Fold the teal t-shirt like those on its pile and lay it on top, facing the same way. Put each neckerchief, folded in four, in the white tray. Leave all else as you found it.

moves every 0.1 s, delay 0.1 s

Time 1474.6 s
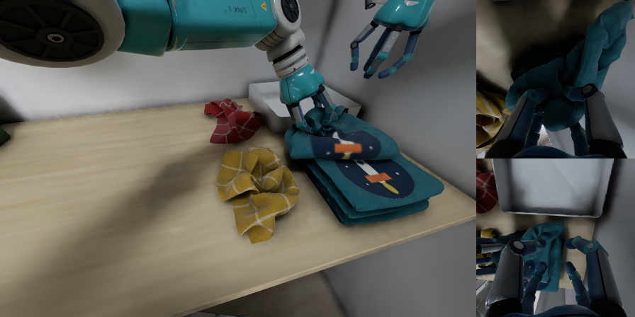C542 R574526354490599508588512454044t500472623i528500624m500529624r472500623e601450284 L544548331552583480560481577018t500517620i507500620m500485621r488500620e465494292 E505542

L499493507506500501500
L498493508507500502500
L497493509508500502500
L497495510508500501500i466500471
L497496510507501501500
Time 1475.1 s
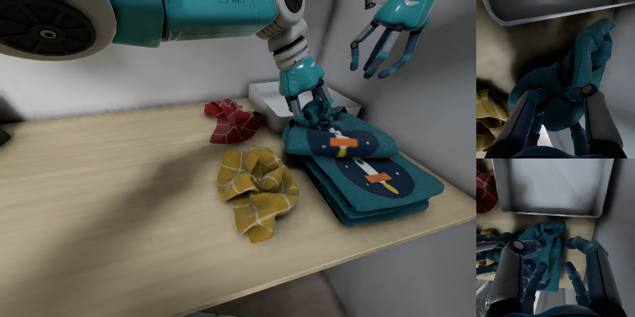C542 R574526354490599508588512454044t500472623i528500624m500529624r472500623e601450284 L543545336550586489561474575017t500517620i507500621m500485621r488500620e463493293 E505542

L498496511507501501500i466500470
L498496511508500500500
L497497511508500500500
L496498511507501501500
L497498511507501501500
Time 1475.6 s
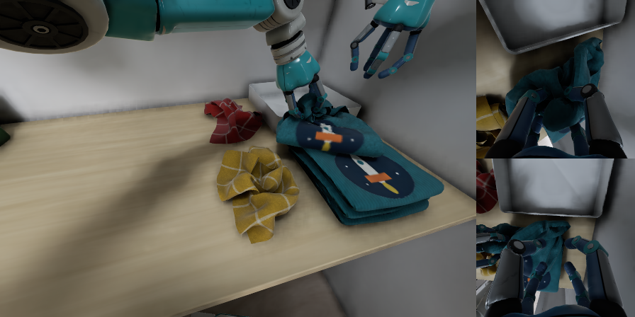C542 R574526354490599508588512454044t500472623i528500624m500529624r472500623e601450284 L542544342549587501562465570017t500517620i507500621m500486621r488500620e461492294 E505542

L498499510508500501500
L498499509507500501500
L497500508506500501500
L498500506505500501500
L498500504504500501500
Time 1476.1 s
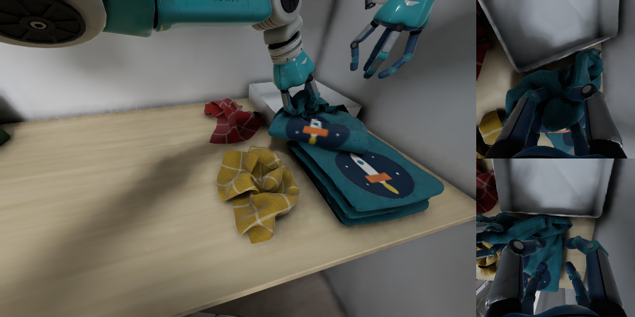C542 R574526354490599508588512454044t500472623i528500624m500529624r472500623e601449284 L540545348547588511563458565017t500516620i507500621m500486621r488500620e461491295 E505542

L499500502
hold
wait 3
L500498499
hold
hold
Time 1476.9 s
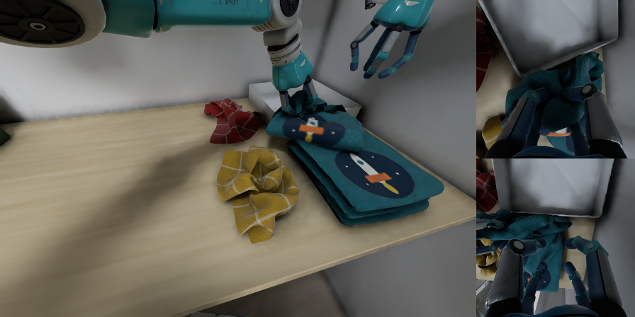C542 R574526354490599508588512454044t500472623i528500624m500529624r472500623e601450284 L540545350546588514564456563017t500516620i507500621m500486621r488500619e461491295 E505542

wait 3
R500498498 L500496498500499500500
L501493495
R501497497 L501491492500498500500
R501497496 L502490491500497500500
R501496496 L503492489501497500500
R501496496 L504494487501496500500
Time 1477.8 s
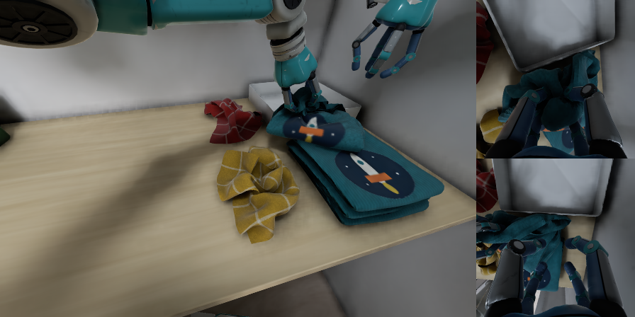C542 R575526353490599508588512453044t500472623i528500624m500529624r472500623e602449283 L541542347546588515562456566017t500516620i507500621m500486621r488500619e458492296 E505542

R501496496 L504496485500495500500e495508498
R501496496 L504498484500494500500
R502496496 L506499483500494500500
R502497496 L506500483500494500500
R501497496 L506500483500494500500
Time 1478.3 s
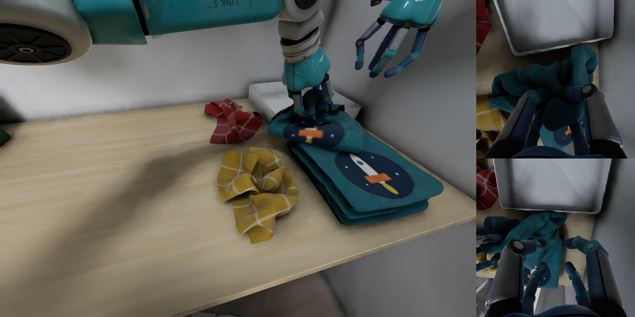C542 R576525351490599508588512454044t500472623i528500624m500529624r472500623e604447282 L543541340544588520555456571017t500516620i507500621m500486621r488500619e455495295 E505542

R501496496 L505500483500493500500
R501496496 L505500484500494500500
R502497496 L505501485500495500500m500533474
R502497496 L505503486500495500500
R501496496 L505506487500496500500
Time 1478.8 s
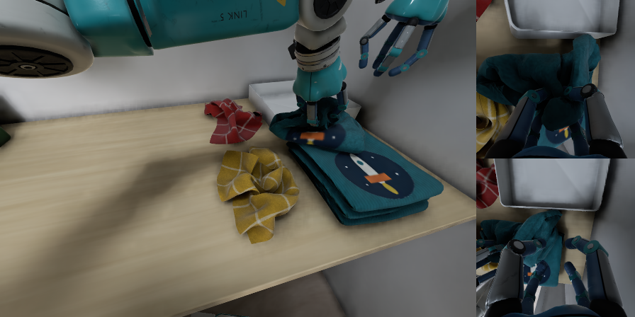C542 R576524350490599508588512454044t500472623i528500624m500529624r472500623e605446281 L546542331541588525546456577017t500516620i507500621m500486621r488500619e455498294 E505542

R501496496 L504508488500497500500
R501497496 L503508489500497500500
R501497497 L502507492
L502505494500498500500
L501503496
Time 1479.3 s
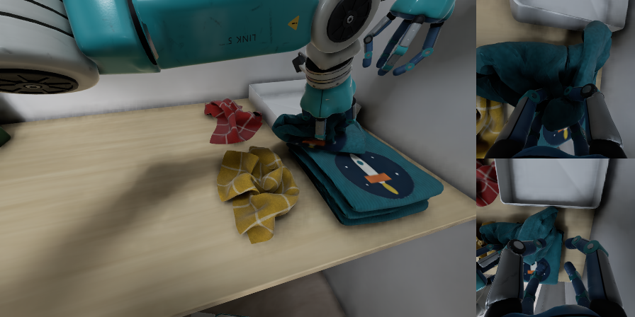C542 R577523348490599508588512454044t500472623i528500624m500529624r472500623e607445280 L548547326539588527542456580017t500516620i507500621m500486621r488500619e457501292 E505542

hold
hold
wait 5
Rt500494500i507500500m500506500r494500500 L500498500500501500500
R500498500t500492500i509500500m500508500r492500500 L499495502500503500500
R499498501t500493500 L497492505499505500500
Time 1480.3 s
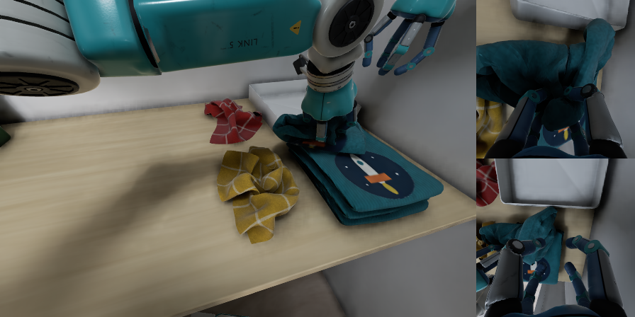C542 R577523348490599508588512454049t500469623i531500624m500531624r469500623e607445280 L548547326539588528542456579017t500516620i507500621m500486621r488500619e457502292 E505542

R499499502 L496489507499506499500
R499499503 L496487508500506499500t500479487
R499498503 L496486509500507500500
R499498503 L496485510500507500500
R498499503 L496485510501507500500i465500469
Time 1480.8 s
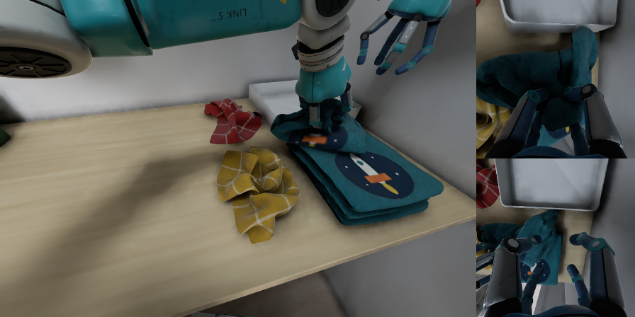C542 R577522350490599508588512454060t500463623i537500624m500537624r464500623e605446281 L546541330543588522551457574016t500516620i507500621m500486621r488500619e455498294 E505542

R498499504 L495485509501506500500
R499499503 L495485509500506500500t500479486
R499499503 L496485509500506500500i465500468r529500477
R499498503 L496485508500505500500
R499498503 L496485508500505500500
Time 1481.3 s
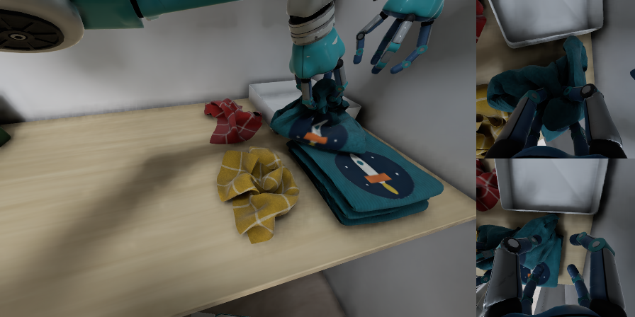C542 R576523353490599508588512454060t500463623i537500624m500537624r464500623e603447282 L544534335545588517559456568016t500516620i507500622m500486621r488500620e453493297 E505542

R499498503 L497487507500505500500
L498490505
R499498501 L498492503501502500500
hold
L499498500500501500500
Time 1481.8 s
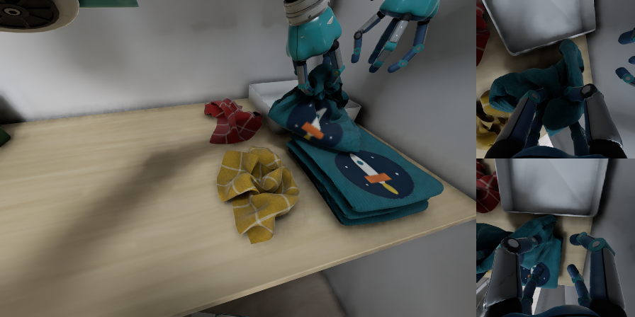C542 R575522354490599508588512453060t500463623i537500624m500537624r464500623e602448283 L542529339546588515563456564016t500516620i507500622m500486621r488500620e453489298 E505542

hold
hold
L500498498
hold
hold
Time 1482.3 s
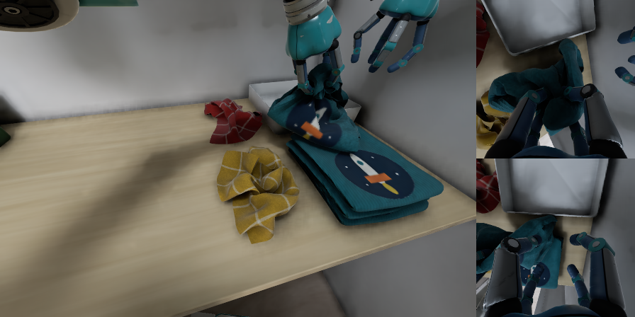C542 R575522354490599508588512454060t500463623i537500624m500537624r464500623e602448283 L542529339546588514564456564016t500516620i507500622m500486621r488500620e453489298 E505542

hold
R500498498t500505500i494500500m500494500r505500500 L500494499
R499497497 L500489498
R499495496t500505500i494500500m500494500r505500500 L500484496
R498494495t500501500i498500500m500498500r501500500 L501480495
R498494494t500507498i489500497m500489497r510500497 L501476494
